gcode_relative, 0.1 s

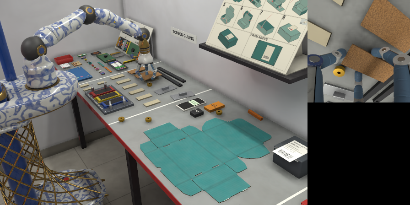R 649 82 32, 0 0 -100, 100 2 0, 57, tips 0 -36 146, 33 18 147, -32 17 147. Base. Camera -137 -1538 808, 40 79 -47, 87 -48 -7

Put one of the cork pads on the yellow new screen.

G91 G1 X-7.4 Y-2.3 Z17.3 A0.0 B0.0 C0.0 S42.4
